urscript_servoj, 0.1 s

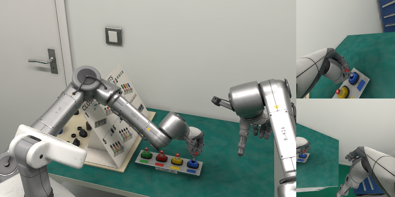R joints 94 70 -49 90 -98 95 -141, 623 -251 317, 0 0 -100, 100 0 0, 104, tips 9 -10 133, 25 112 135, 7 113 135, -11 113 131. L joints 109 39 -105 106 60 -62 103, 706 -6 86, 9 0 -100, -100 -1 -9, 4, tips 17 -41 134, 26 -64 135, 7 -59 135, -11 -46 60. Torso joints 552. Base. Camera -204 -595 959, 64 59 -50, 68 -73 0
servoj([1.6351, 1.2279, -0.8478, 1.5647, -1.7166, 1.6610, -2.4558]) # right
rq_move(0) # right
set_thumb([0.009, -0.010, 0.133]) # right
set_index([0.025, 0.112, 0.135]) # right
set_middle([0.007, 0.113, 0.135]) # right
set_ring([-0.011, 0.113, 0.131]) # right
servoj([1.9040, 0.6835, -1.8333, 1.8427, 1.0526, -1.0853, 1.7998]) # left
rq_move(245) # left
set_thumb([0.017, -0.041, 0.134]) # left
set_index([0.026, -0.064, 0.135]) # left
set_middle([0.007, -0.059, 0.135]) # left
set_ring([-0.011, -0.046, 0.060]) # left
set_torso([0.552])
set_base([0.000, 0.000, 0.0000])

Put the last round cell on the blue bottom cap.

servoj([1.9028, 0.6895, -1.8338, 1.8471, 1.0501, -1.0847, 1.7989]) # left
rq_move(255) # left
set_thumb([0.013, -0.052, 0.130]) # left
set_index([0.024, -0.056, 0.133]) # left
set_middle([0.007, -0.058, 0.135]) # left
set_ring([-0.011, -0.046, 0.061]) # left
